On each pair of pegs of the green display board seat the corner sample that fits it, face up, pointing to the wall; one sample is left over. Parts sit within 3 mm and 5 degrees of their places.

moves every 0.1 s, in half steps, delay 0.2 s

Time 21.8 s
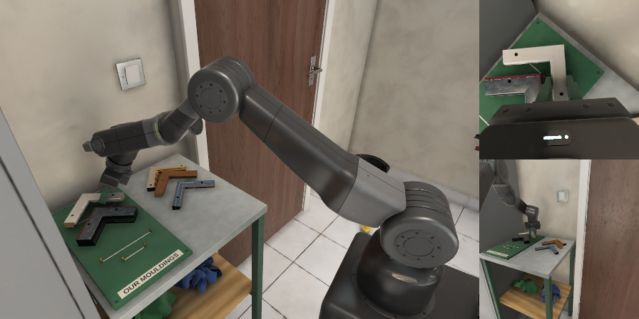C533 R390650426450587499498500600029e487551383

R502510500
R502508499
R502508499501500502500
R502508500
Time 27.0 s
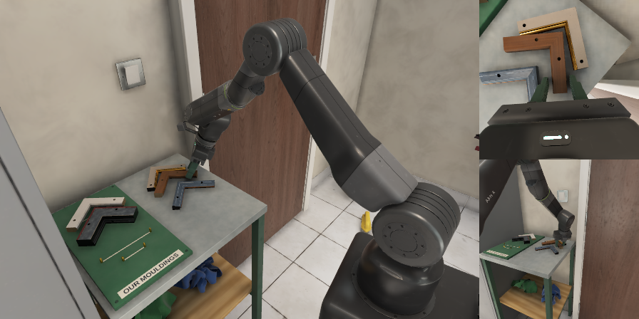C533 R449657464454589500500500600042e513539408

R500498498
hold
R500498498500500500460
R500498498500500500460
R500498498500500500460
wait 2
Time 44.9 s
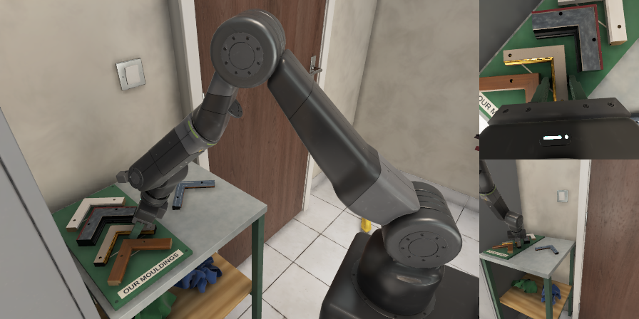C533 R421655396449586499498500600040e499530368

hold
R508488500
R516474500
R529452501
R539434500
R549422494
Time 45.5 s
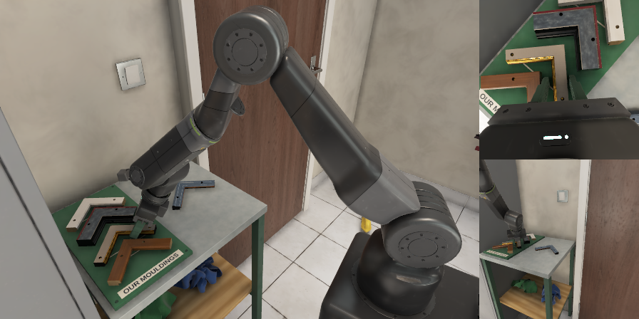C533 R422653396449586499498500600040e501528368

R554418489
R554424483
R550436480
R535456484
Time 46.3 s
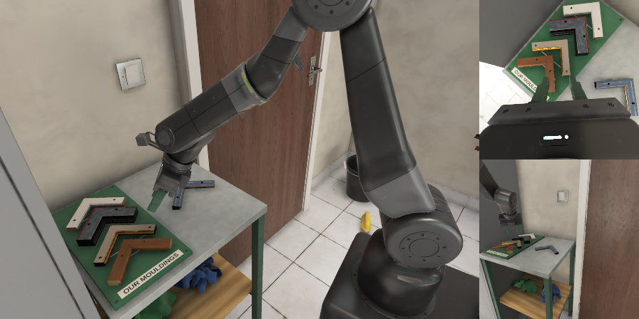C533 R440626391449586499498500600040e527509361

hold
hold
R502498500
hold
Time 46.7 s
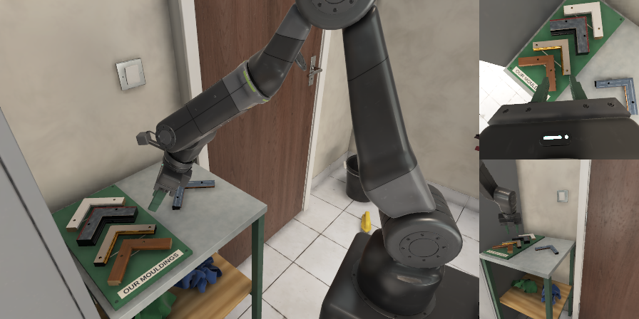C533 R440626391449586499498500600040e527508361

hold
hold
hold
hold
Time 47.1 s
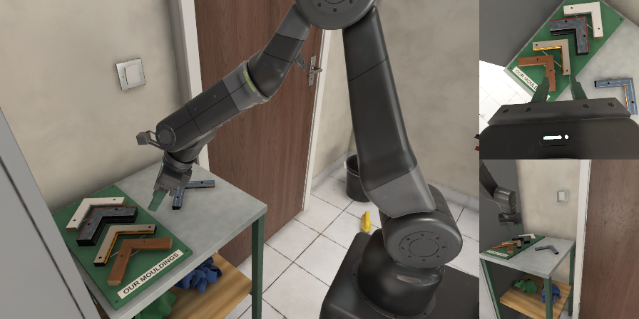C533 R440626391449586499498500600040e527508361

done
